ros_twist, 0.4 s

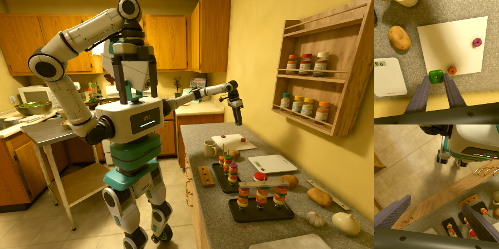R 323 -185 1383, 0 0 -100, 0 100 0, 128. L 478 518 1106, 19 20 -96, -70 71 1, 34. Base. Camera 779 -590 1487, -51 79 -33, 84 54 -2

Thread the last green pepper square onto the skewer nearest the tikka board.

right_twist: {linear: {x: 0.000, y: 0.000, z: 0.000}, angular: {x: 0.00, y: 0.00, z: 0.00}}
right_gripper: {position: 0.128}
left_twist: {linear: {x: 0.010, y: -0.234, z: 0.018}, angular: {x: -0.01, y: 0.01, z: -0.07}}
left_gripper: {position: 0.032}
cmd_vel: {linear: {x: 0.000, y: 0.000}, angular: {z: 0.000}}
